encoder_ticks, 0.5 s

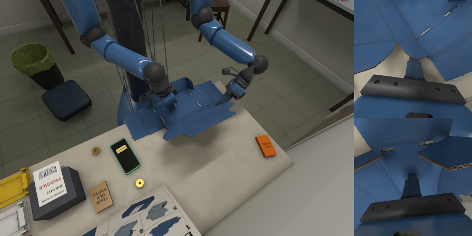R joints -21 -3 101 12 -86 -69, 422 -32 818, 13 27 -95, -99 1 -13, 0. L joints 11 14 76 38 -95 33, 520 160 833, 3 -62 -78, -66 57 -49, 0. Torso joints 720. Base. Camera 773 -260 1453, -40 30 -87, 51 86 6
1804,2016,3202,2182,1070,1265,0,2172,2209,2914,2485,965,2422,0,720,0,0,2048

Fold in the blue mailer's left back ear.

1807,2019,3179,2185,1089,1260,0,2051,2007,3249,2382,1089,2279,1,719,0,0,2048
